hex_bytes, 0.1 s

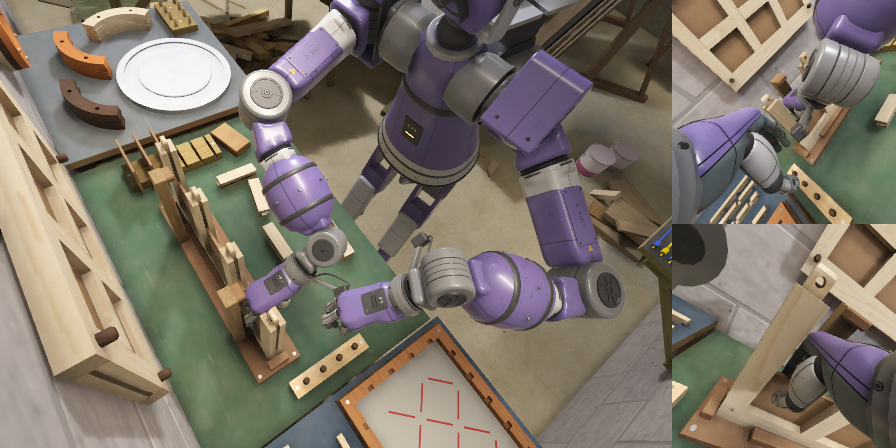R -36 786 223, -18 97 -15, -84 -23 -48, 13, tips 15 28 124, 15 67 126, 7 43 69, -10 40 64. L 131 675 201, 0 100 0, 98 0 18, 45, tips 15 -17 125, 24 -77 126, 6 -77 125, -10 -40 66. Base. Camera 927, 13 85 50, 99 -15 0

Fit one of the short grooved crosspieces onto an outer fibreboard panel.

800800800800800800E808008008007FF7F3800800800800800800800800800800800800800885800800800800800800800800800800800800800800800
